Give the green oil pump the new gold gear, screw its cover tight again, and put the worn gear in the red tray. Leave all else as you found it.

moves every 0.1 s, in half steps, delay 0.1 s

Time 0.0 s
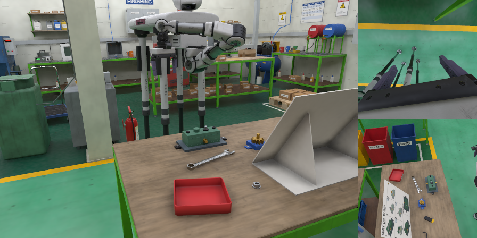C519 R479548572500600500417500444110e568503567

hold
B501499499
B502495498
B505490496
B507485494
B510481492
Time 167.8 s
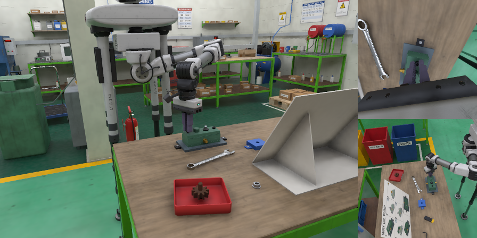C519 R504590474500600500432500573011e540518556

R500500500500618500500
R500500500500620500500
R500500500500622500500e504526499
R500500500500622500500
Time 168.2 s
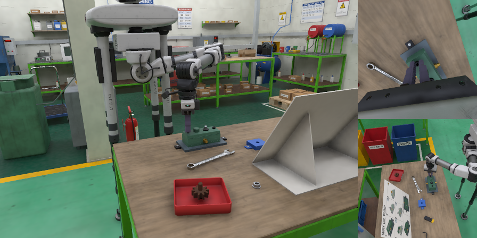C519 R504590474500600500511500599011e541522556

R500500500500620500500
R500500500500620500500
R500500500500622500500
R500500500500622500500e504526501
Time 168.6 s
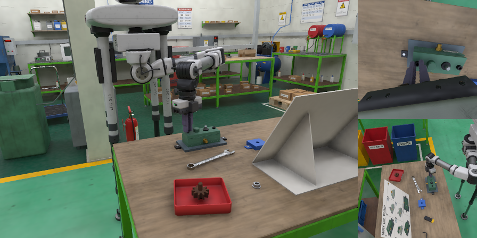C519 R504590474500600500584500555011e542526557

R500500500500622500500
R500500500500620500500
R500500500500620500500
R500500500500622500500
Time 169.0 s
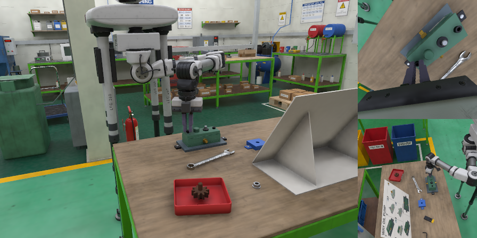C519 R504590474500600500596500470011e542531556

R500500500500622500500
R500500500500622500500
R500500500500620498500e502520500
R500500500500620498500
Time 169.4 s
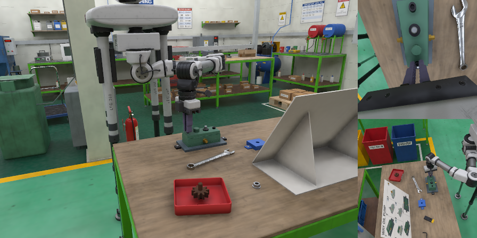C519 R504590474500600500537500407011e543533556

R500500500500622500500
R500500500502622500500
R500500500502620500500
R500500500500620500500
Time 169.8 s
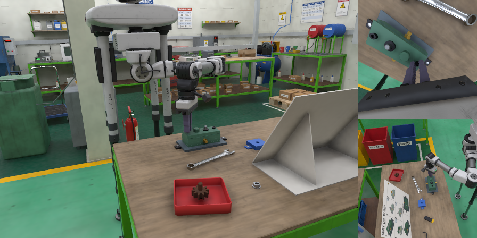C519 R504590474500600500452500412011e543536556

R500500500500622500500e500514498
R500500500500622500500
R500500500500622500500
R500500500500614500510
